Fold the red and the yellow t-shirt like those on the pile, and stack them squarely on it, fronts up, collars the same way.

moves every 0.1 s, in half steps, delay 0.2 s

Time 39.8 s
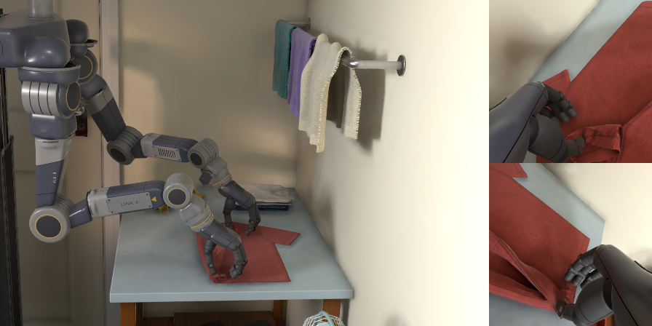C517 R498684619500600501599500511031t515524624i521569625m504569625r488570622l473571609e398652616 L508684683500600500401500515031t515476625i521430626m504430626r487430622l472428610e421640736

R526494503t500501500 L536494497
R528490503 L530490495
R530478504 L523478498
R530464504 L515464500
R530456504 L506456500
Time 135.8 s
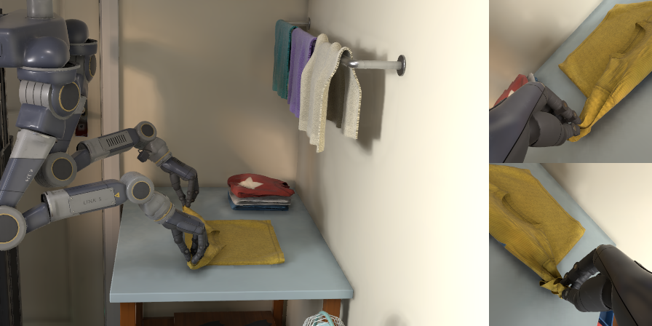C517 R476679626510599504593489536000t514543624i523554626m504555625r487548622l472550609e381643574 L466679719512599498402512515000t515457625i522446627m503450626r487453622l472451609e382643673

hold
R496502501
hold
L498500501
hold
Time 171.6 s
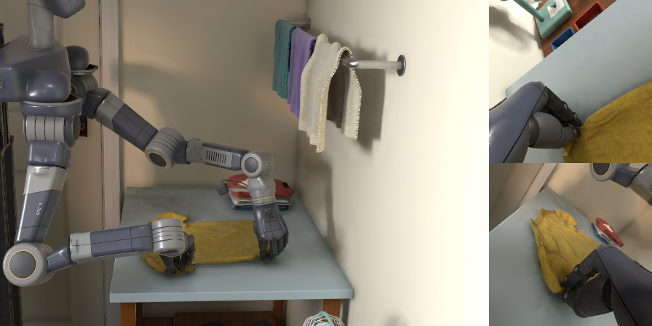C517 R465684622503594533502467594000t515540623i521552626m504550626r487547621l472549609e394664577 L523685646504596529470473591000t514461626i522450626m501450626r487453622l472451609e453632700

R493466537494502492500 L496480516483504496500t503480493i500510496
R491470543494500492500 L497482518481504495500
R490474547492500492500 L497484520481504495500
R489476551492502492500 L495486521480506497500
R491480553492502490500 L495488521480506497500
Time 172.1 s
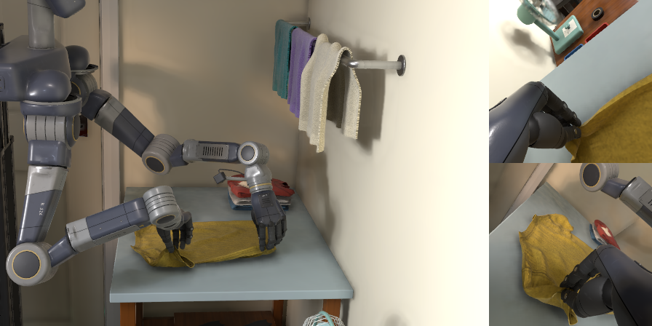C517 R464673633511596525500474597000t515541623i521552626m504550626r487547621l472549609e396665579 L523679650510599509473494596000t515460626i522449626m504449626r487453622l472451609e448641710

R491486553492502492500 L497490522483504496500
R490490555494502492500 L497494522483504496500
R490494555494502492500 L497496522481504495500
R490496555492502492500 L495498521481504495500
R488500555492502490500 L495500521483504496500
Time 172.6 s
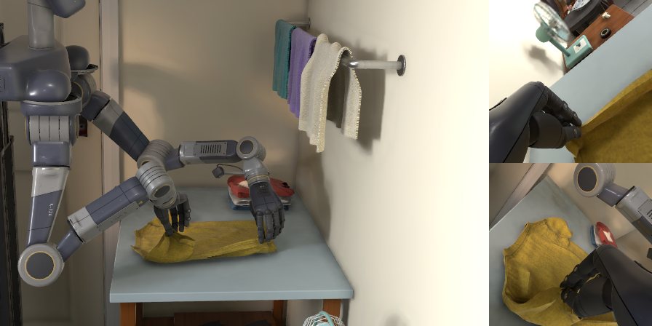C517 R462669647519596518501482598000t515541623i521552626m504550626r487547621l472549609e400666582 L522676655514599491478512597000t515460626i522449626m504449627r487453622l472451609e443646715

R489506553492502490500e506510533 L497502520482504497500
R492512549492502492500e488516565 L497504520480506497500
R491516545494502492500e475514574 L495508519481506495500
R491520543494502492500e481506543 L496512517483504496500
R492522539492502492500e494502517 L496512516483504496500
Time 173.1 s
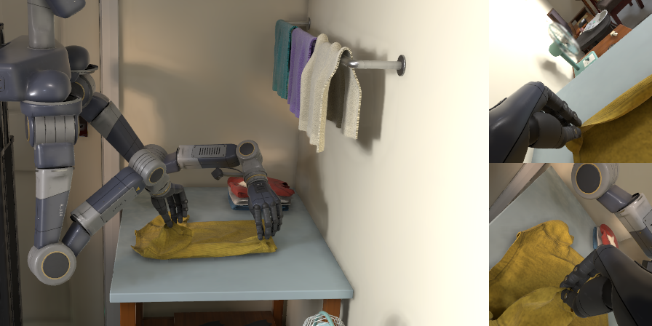C517 R460671661527596510502490599000t515541623i521552626m504550626r487547621l472549609e399669595 L522677659517595472483530594000t515460626i522449626m504449627r487453622l472451609e439650718

R492526533492502492500e500500502 L497514512481504495500
R493530527492502492500e501500494 L497516512480504497500
R495530521492502492500e503498488 L498518510482504497500
R494530517494502492500e503498486 L498516508484504496500
R496518507497500495500e500500492 L497510503490502498500
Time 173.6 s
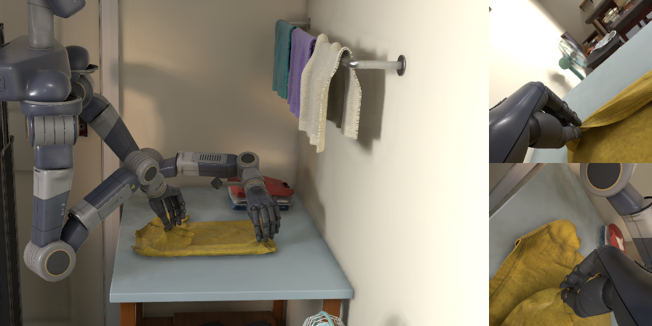C517 R459677670534594502503497600000t515541623i521552626m504550626r487547621l472549609e399670596 L521680663519588457488546588000t515460626i522449626m504449627r487453622l472451609e437652718

R498506501e500500498 L498502500496502499500
hold
hold
hold
hold
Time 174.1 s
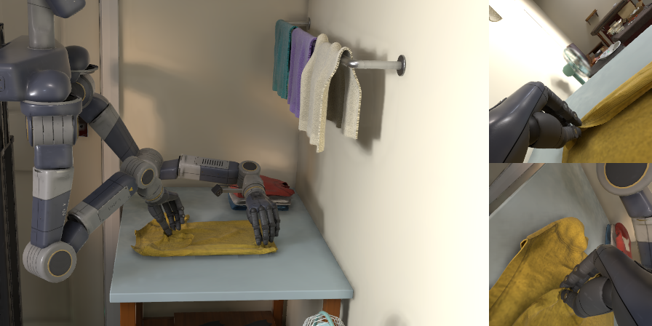C517 R459682672537593499503499600000t515541623i521552626m504550626r487547621l472549609e399669594 L521683663519584449491553584000t515460626i522449626m504449627r487453622l472451609e437652718

hold
R499498498
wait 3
R499500506498500500500 L498498501
R497500512 L499500506498500500500
R494500517498498500500 L498500510
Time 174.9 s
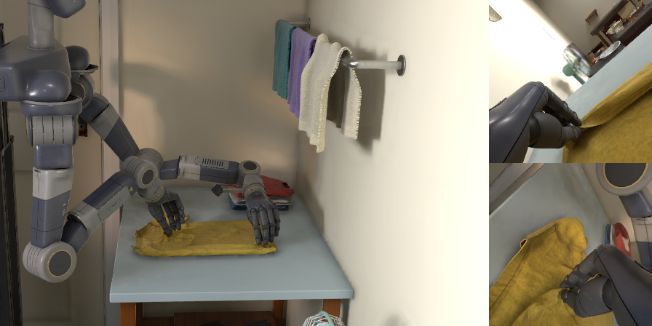C517 R459682672537593499503500600000t515541623i521552626m504550626r487547621l472549609e399670595 L521683663519584449491553584000t515460626i522449626m504449627r487453622l472451609e437652718

R493502521496496499500 L499500512498500500500
R494502525 L499500512496500499500
R494500523498498500500 L497500512
R496500517498498501500e494500532 L498500510498500500500
R497500512498498501500 L499500506
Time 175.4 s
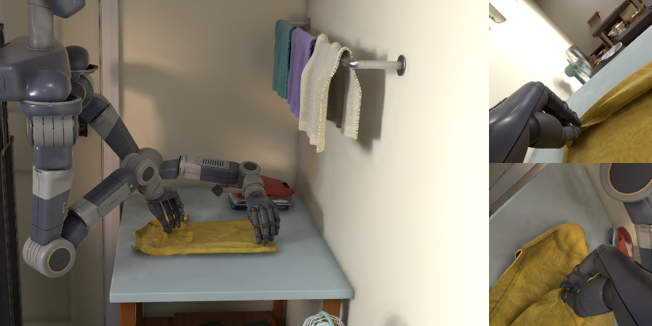C517 R458682678538593497501502600000t515541623i521552626m504550626r487547621l472549609e396670604 L521683666520583447491555583000t515460626i522449626m504449627r487453622l472451609e437652719

R499498506
hold
hold
hold
hold
hold
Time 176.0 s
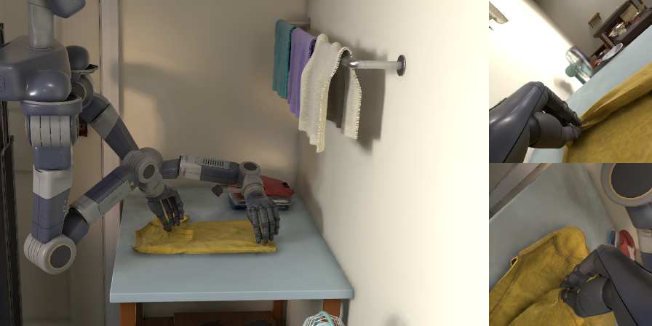C517 R457682680537593497500503600000t515541623i521552626m504550626r487547621l472549609e396670607 L521683667520582447491556583000t515460626i522449626m504449627r487453622l472451609e437652719

hold
hold
hold
hold
hold
hold
R498500500
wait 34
Rt504525488i498482492m500492495r500502500l500502500 L498496501t501483494i498507497m500505497r500498500l500498500
R498500501t502509496i499497498m500503498r500508501l499509501 L498494501t501496498i499496500m500495499r500493500l499492501
R497500503t501491501i500512500m500513500r500518501l499519501 L497494503t500510499i499486500m500483501r500483500l499482501
R499498506t501483502i500516500m500518501r499521501l500520500 L497492503t501517499i499483499m501486499r500481500l500479500
R498498508t501480502i500517499m500516500r500514500 L499492506t500517499i499486499m501488499l501486499
R498498508t500489501i500509499m500508500l501506499 L498492508t500509500i500493500m500494499r500492500
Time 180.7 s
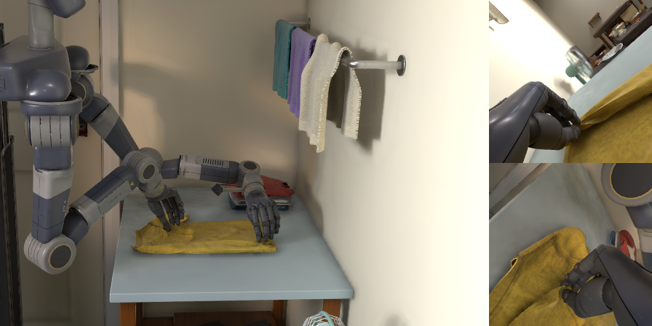C517 R457682680537593497500503600000t514541622i521555626m504555625r487555622l471558610e396670607 L521682668520582447491556583002t515460625i521444626m503443626r487446622l471443610e437652719

R498496510t500497500r501502499l501502499e504500509 L497490512r500496500l501498499
R497492512 L496488516m500499500
R497484512 L496484517
R495474513 L495478519
R497460512 L495468521
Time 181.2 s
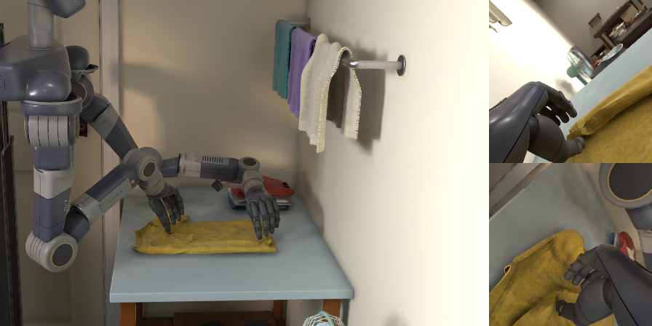C517 R457681684537593497500503600031t515524625i521570625m504570625r488570622l473571609e396670612 L521680671520582447491556583031t515476625i521431626m504431625r487430622l472428609e436652721

R498452508 L495464519
R497468503 L497476512
hold
hold
hold
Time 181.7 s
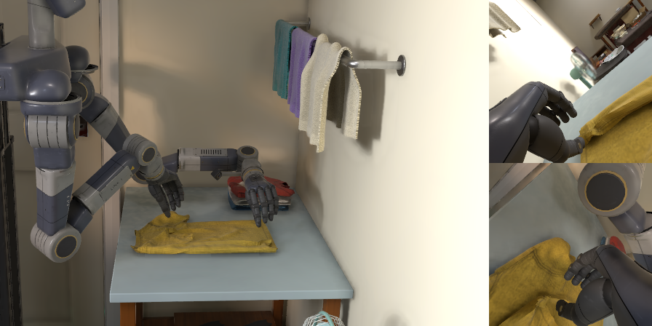C517 R457672686537593497500503600031t515524625i521570625m504570625r488570621l473571609e396669621 L520673676520582447491556583030t515476625i521431626m504431625r487430622l473428609e436652723

hold
R498498500
R500496494 L494496507
R503490480 L486492521502498500500
R506486467499502504500 L473486541505498503500
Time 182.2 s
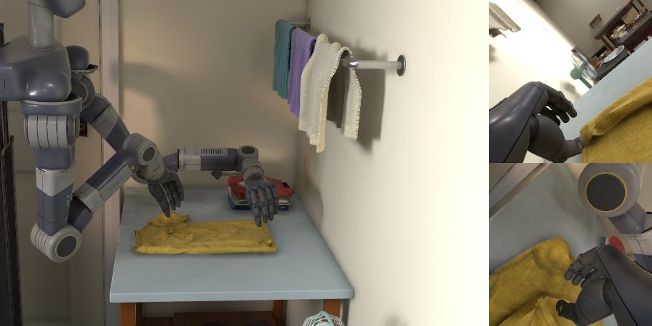C517 R457672685537593497500503600031t515524625i521570625m504570625r488570621l473571609e396669621 L520673676520582447491556583030t515476625i521431626m504431625r487430622l473428609e436652723

R511482457500504506500 L461482556509498506500e474512530
R517480457500504506500 L451482562511496507500
R522484462500504506500 L447484561511496507500
R528486470500504506500e510488542 L444486556511498507500
R533490475500504508500 L440488551513498507500
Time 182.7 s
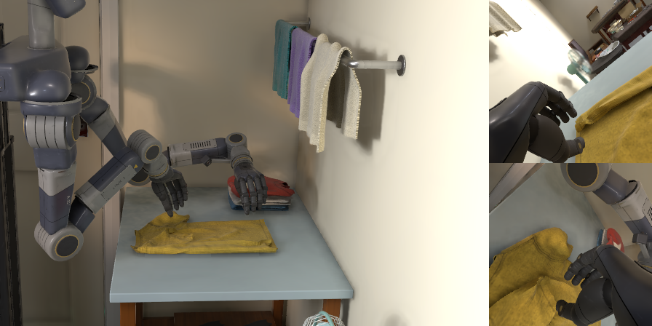C517 R460668676533594496503503600031t515524625i521570625m504570625r488570621l473571609e397668623 L511670690518587453486549586030t515476625i521431626m504431625r487430622l473428609e429655729

R539492483500506508500 L433488543513496507500
R544494490500506508500 L426492533513496507500
R551500503498504508500 L420496521515498508500
R560504515498504508500 L419500510516500508500
R568510526498504508500e544466553 L421502503515502508500
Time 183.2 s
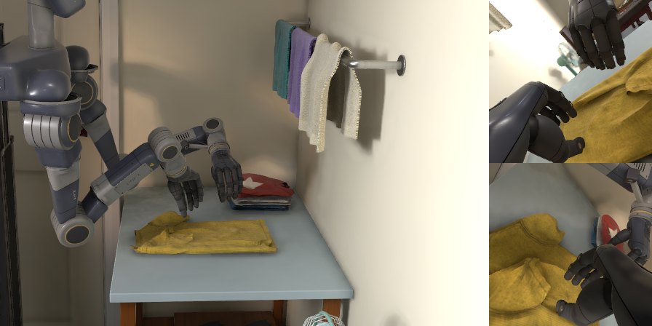C517 R473666672524597495507504600031t515524625i521570625m504570625r488570621l473571609e405663638 L490667703513593466480536591030t515476625i521431626m504431625r487430622l473428609e415662731

R570514532499504506500e544466546 L424504499513502507500
R569516538499504504500e544468536 L428506498511502507500
R566516540501502504500e546468530 L433506497511502505500
R566518542501502504500e547466526 L437506496511502505500
R567520546500504502500e547464524 L437508494509502506500
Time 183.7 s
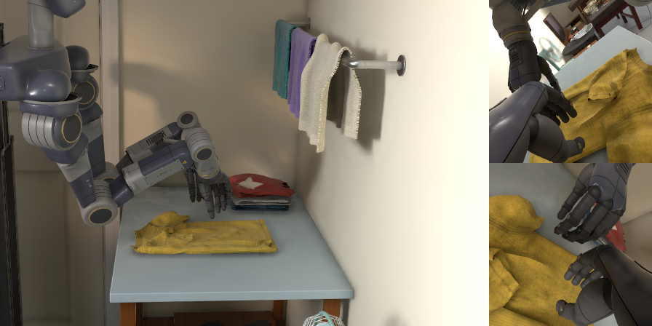C517 R492670681517598493510506599031t515524625i521570625m504570625r488570621l473571609e418653650 L470669704508597477479524595030t515476625i521431626m504431625r487430622l473428609e403667725

R566520548500502502500 L440510493509502504500e458508485
R562520547501502502500 L442510493509500504500e453504498
R553518542501502502500 L450508493507500504500e456502503
R539514533 L462506494e468502502
R524508520500502500500 L477502494e483500502
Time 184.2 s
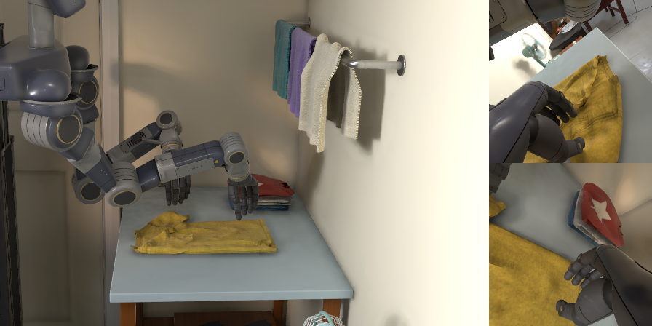C517 R510676694513599491511507599031t515524625i521570625m504570625r488570621l473571609e432642655 L454672703504599486479515597030t515476625i521431626m504431625r487430622l473428609e391669722

L491500496501500502500e495498503
Le501498504
hold
hold
B502504500
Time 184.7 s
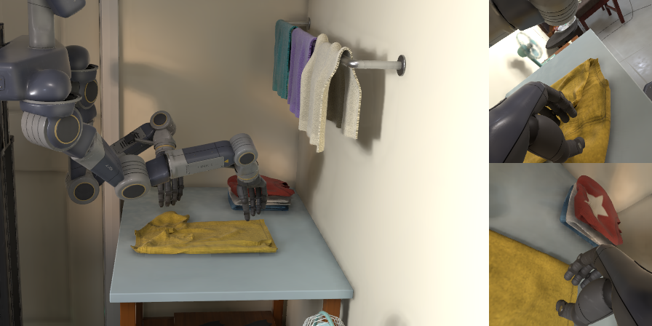C517 R513677697513599491512507599031t515524625i521570625m504570625r488570621l473571609e435640655 L451672703503599487479514597030t515476625i521431626m504431625r487430622l473428609e389669721

B507514500
B513526500
L500502506 B515531500
B512525500
B506512500
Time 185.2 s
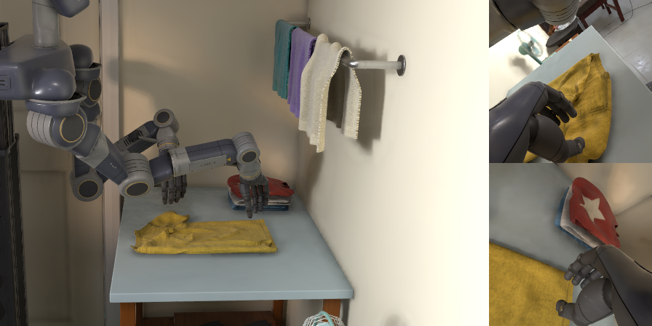C517 R517677706513599491512507599031t515524625i521570625m504570625r488570621l473571609e438640665 L455672713503599487479514597030t515476625i521431626m504431625r487430622l473428609e392669732

hold
hold
hold
hold
hold
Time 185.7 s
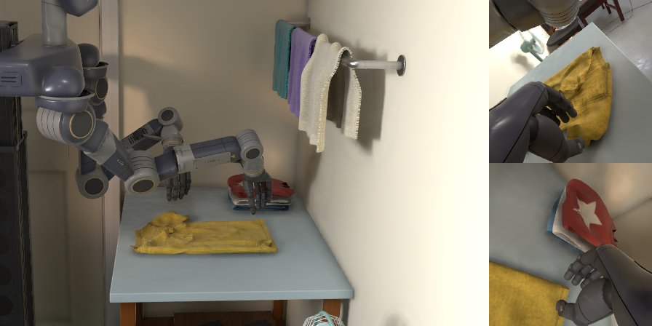C517 R517677708513599492512507599031t515524625i521570625m504570625r488570621l473571609e439640668 L455672715503599487479513597030t515476625i521431626m504431625r487430622l473428609e393669734

hold
hold
hold
hold
hold
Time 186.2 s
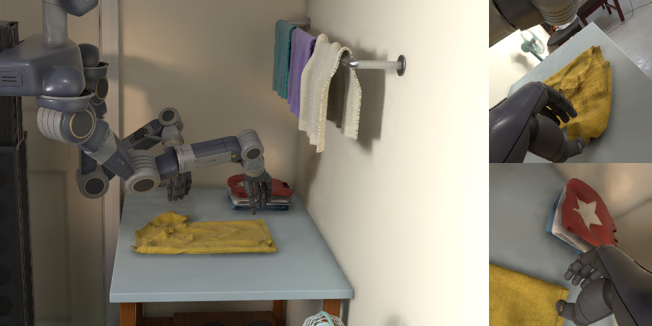C517 R518677710513599491512507599031t515524625i521570625m504570625r488570621l473571609e439640668 L456672716503599486479514597030t515476625i521431626m504431625r487430622l473428609e393669734

Re508508485
Re515518473
Re516520469
Re519516468
Re519514468
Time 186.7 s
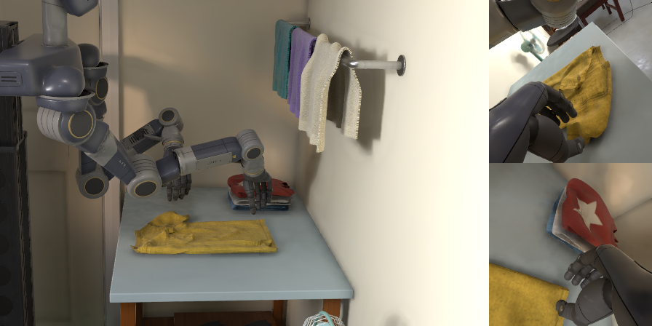C517 R517677710513599491512508599031t515524625i521570625m504570625r488570621l473571609e442643664 L456672716503599486479514597030t515476625i521431626m504431625r487430622l473428609e393669735

Re519512468
R499498498e519510468
Re518508470
hold
hold
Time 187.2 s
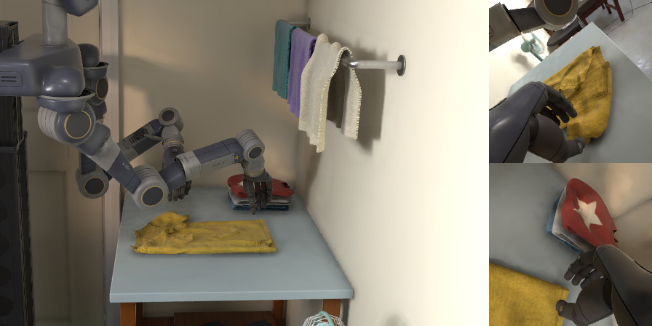C517 R518677710513599491512507599031t515524625i521570625m504570625r488570621l473571609e445646656 L456672716503599486479514597030t515476625i521431626m504431625r487430622l473428609e393669734

hold
R498504500 L497506497
R498508500501498502500 L495514495502502500500
R498514500501496504500 L493522494502504500500
R500518502501494504500 L493528494504504499500
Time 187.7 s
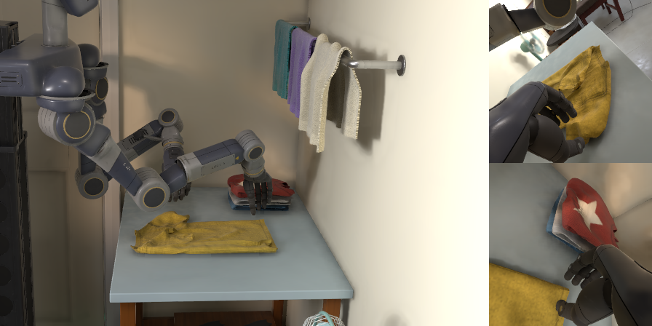C517 R517678710512599491512507599031t515524625i521570625m504570625r488570621l473571609e446647654 L455674716502599487479513597030t515476625i521431626m504431625r487430622l473428609e393670733

R500518502501494504500 L496532493504504499500
R500518500501496504500 L496532493504504501500
R500520498 L497532497
R499520498 L498530500
R498516500 L499524498
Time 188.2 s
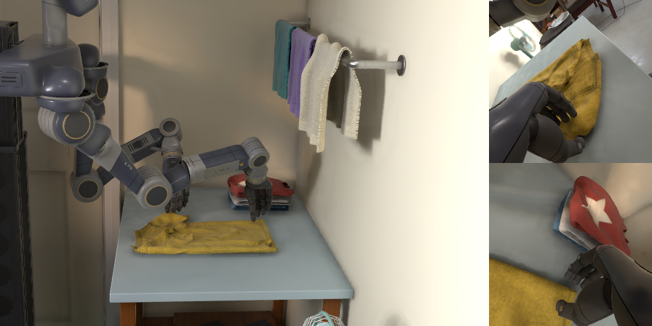C517 R518684710508599492507507599031t515524625i521570625m504570625r488570621l473571609e448646654 L454683715502599490482510598030t515476625i521431626m504431625r487430622l473428609e390670726

R498510500 L499516498
L498508500
Ri500500501
hold
hold
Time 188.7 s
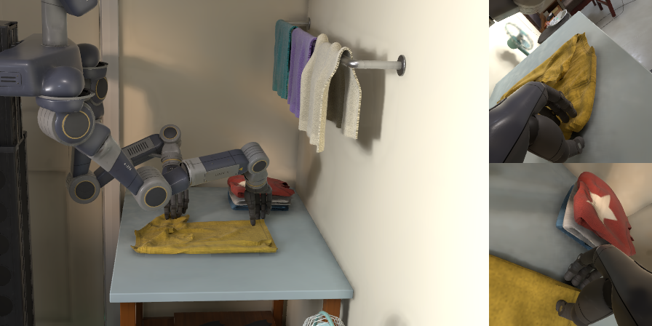C517 R518686711509599493507507600030t515524625i521569625m504570625r488570621l473571609e448646654 L454686715502599490482510598030t515475624i521431626m504431625r487430622l473428609e389670723

R499504498494498500500t500506500i500495500m500495500r500495500l500495500 L499504498494500499500t500495500i500506500m500505500r500505500l500505500
R499504496489498501500 L499504496490500498500
R497504495485500502500i500494500m500495500r500495500l500495500 L501506496488500499500i500506500m500505500r500505500l500505500
R498506493483500502500t500505500i500494500m500494500r500495500l500496500 L501506494486500498500t501494500i500506500m500505500r500505500l500505500
R498506493484500500500i500495500m500495500r500495500l500496500 L502508492484500498500i500506500m500505500r500505500l500505500
R498506493484500500500t499504500i500494500m500494500r500495500l500496500 L500508492484500498500t500495500i500506500m500505500r500505500l500504500
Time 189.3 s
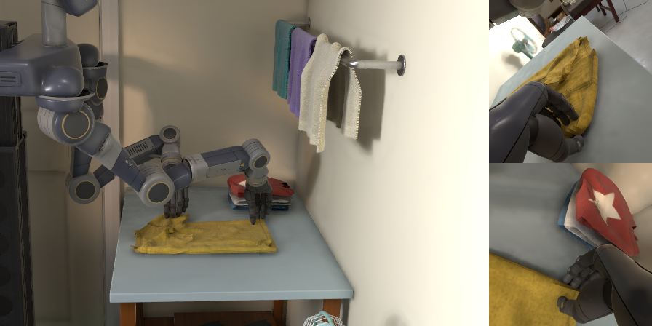C517 R517685710508598484507516599018t516530625i521563626m504564626r488564622l473566609e450643655 L454686715503598483482517597020t515472624i521438626m504437625r487436622l472434609e389670723

R498506493483500502500t499505500i500495500m500494500r500495500l500496500 L500508492484500496500t500495500i500507500m500505500r500505500l500504500
R500506494483500502500t500505500i500495500m500494500r500495500l500496500 L500508492484500496500t500496500i500507500m500505500r500505500l500504500
R498504493483500502500t500505500i500496501m500494500r500495500l500496500 L500508492486500498500t500497500i500507499m500505500r500506500l500504500
R498504493485500500500t500505500i500496501m500494500r500495500l500496500 L500508492488500499500t500497500i500508498m500506499r500506500l500505500
R498502493490500499500t500505500i500496500m500494500r500495500l500496500 L500506494490500499500m500506499r500506500l500505500
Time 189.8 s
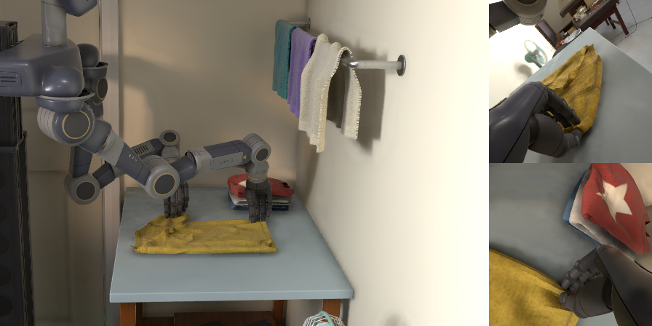C517 R517686709507595470506530595001t515537625i521553625m504554626r488556622l472559609e453638658 L455686713506595471483530594004t515464624i521447626m504445626r487444622l472441609e389670721

R498504493492500500500t500507499i500494498m500494499r500495500l500495500 L500506494492500500500t500497501m500506500r500506500l500505500
R499504496494500500500t500508499r500495500l500495500 L500508494494500499500t500502500i499502499m500505500r500505500l501505500
Rt501509497i500495498r500495500l500494500 L499508496t500499500i499503499m500501499l501505500
Rt503522492i499489496m501494497r500497500 Lt501487496i498511496m500505497
Rt504533484i498483492m501491494 Lt503475490i498517493m501507495l500502500
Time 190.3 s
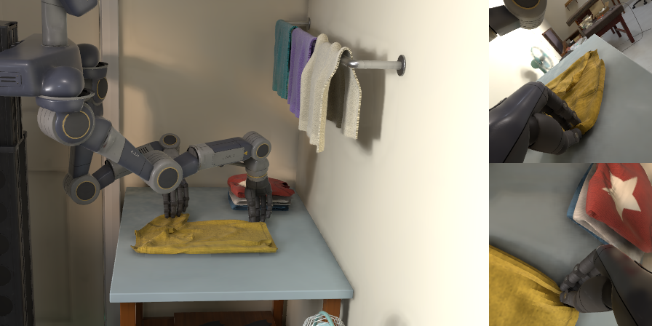C517 R517686708506593464507536593000t514539626i521550625m504549626r488548622l472552609e454636659 L455686712507593465483536592000t515463624i521448626m504450626r487453622l472449609e389670720

Rt505535482i498481491m501490494 Lt504468485i498521491m501510495
hold
hold
Li497521490m501510495
Lt504470485
hold
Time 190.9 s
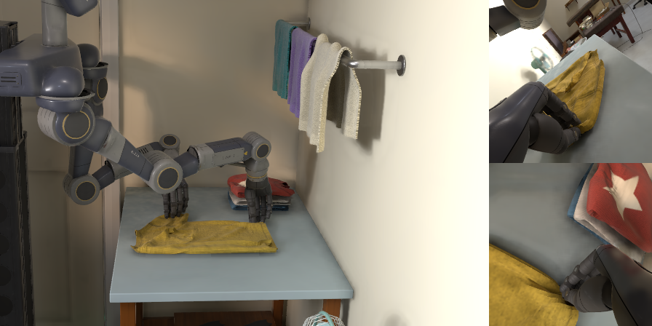C517 R517686708506593464507536593000t513543624i521548625m503550626r488547622l472549609e454636659 L455686712507593465483536592000t515460624i521449626m503450625r487453622l472451609e389670720

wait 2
R499500504t505527486i499486493m501492495r500502500l500501500
R498500508t503510495i500501500m501502498r499510501l498508501
R498500510t502490500i501513501m501514501r500515500l499517501
R498500510t502482501i501517501m501518501r500516500l500517500
R498498508504500499500t502480501m500515500r501510499
R499494504510500501500t501488501i500514501m500511500r500508500l501507499
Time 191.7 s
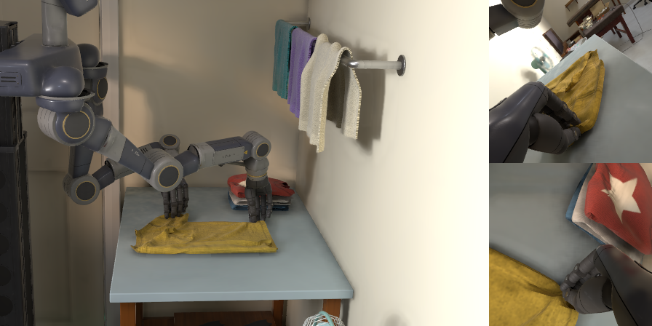C517 R517686710506593464507536593000t513540623i521552625m504557625r487558622l471561610e454634660 L455686712507593465483536592000t515460624i522449626m503450625r487453622l472451609e388670720

R499490498516500500500t500496500i500514500m500507500l501504500
R500484492523500498500i500512500m500502500
R498484491527500499500i500503500m500499500
R498488491527500499500i500497500m500498500
R500492492525500498500m500498500
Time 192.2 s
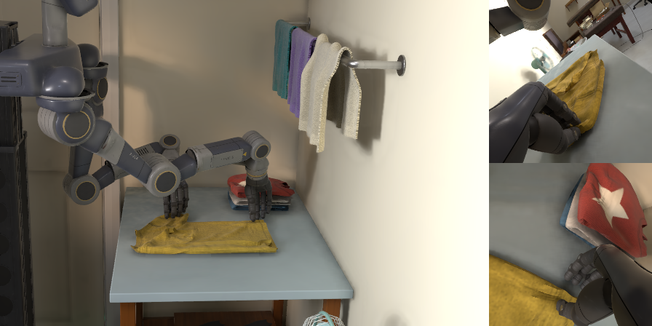C517 R517683711507597478507522597032t515525624i521573625m504571625r487569622l472571609e451641656 L455686712507593465484536592000t515460624i522449626m503450625r487453622l472451609e388670720

R500496492521500497500i500497500
R500498494513500499500
hold
hold
hold
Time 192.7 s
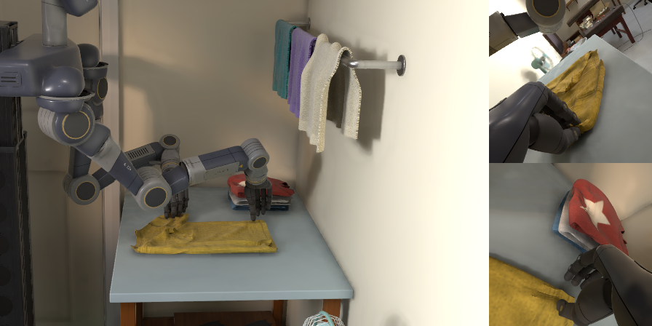C517 R518682710509600496507504600028t515525624i521568625m504568625r487569622l472571609e448646653 L455686712507593465483536592000t515460624i522449626m503450625r487453622l472451609e388670720

R499504498
R499510498
R499516496501500502500
R500516494
R500514494
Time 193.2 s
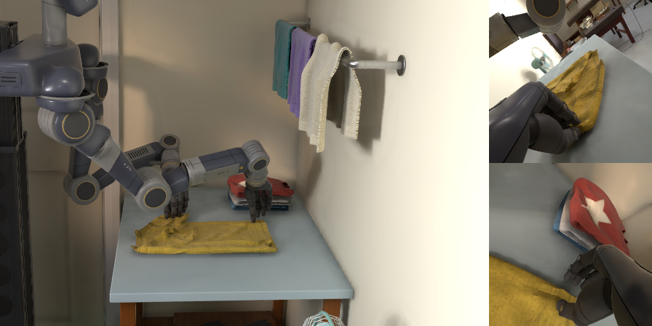C517 R517684710508600496507503600028t515525624i521568625m504568625r487569622l472571609e448647653 L455686712507593465483536592000t515460624i522449626m503450625r487453622l472451609e388670720

R499510496500500502500
R499506498
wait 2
R499504498498500500500t500505500i500496500m500495500r500494500l500495500
R499504498494500500500
R499504496492500500500m500495500r500494500l500495500
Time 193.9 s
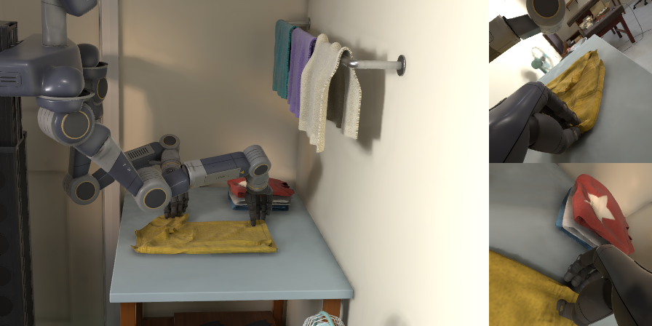C517 R518686710507600496507503600028t515525624i521568625m504568625r487569622l472571609e448647653 L455686712507593465483536592000t515460624i522449626m503450625r487453622l472451609e388670720

R497504495492500500500t500504500i500496500m500495500r500494500l500494500
R497504495490500499500t500504500i500496500m500495500r500494500l500494500
R498506493489500501500t500504500i500496500m500495500r500494500l500494500
R498506493487500501500t500504500i500495500m500495500r500494500l500494500
R498506493485500500500t500504500i500495500m500495500r500494500l500494500
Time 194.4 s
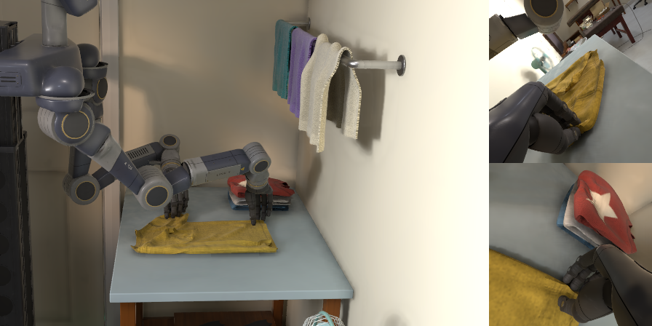C517 R518686709507599490507510599014t515532624i521563625m504560625r487558622l472561609e449645654 L455686712507593465483536592000t515460624i522449626m503450625r487453622l472451609e388670720

R498506493487498501500t500504500i500495500m500495500r500494499l501494500
R498506493489498501500t500505500i500496500m500495500r500494499l501494500
R498506493489500501500t500505500i500496500m500495500r500495500l500494500
Rt500505500i500496500m500495500
R497506495496500501500t500505500i500496501m500495500
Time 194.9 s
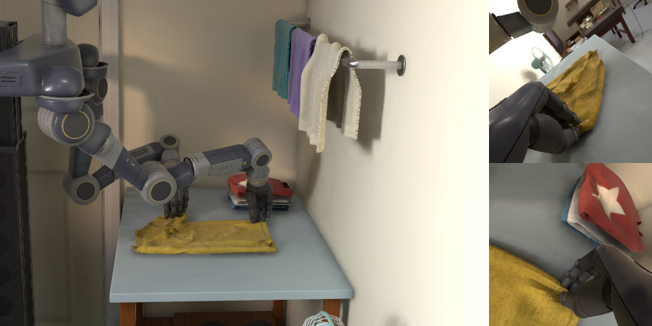C517 R518686708506598480507520598001t515538624i521556625m504552625r487549621l472552610e451642655 L455686712507593465484536592000t515460624i522449626m503450625r487453622l472451609e388670720

Rt500507499i500496500
R497506495t500507499i500494499
Rt501511497m500496498
Rt502523491i499488495m501492496
Rt504535484i498482492m501489494
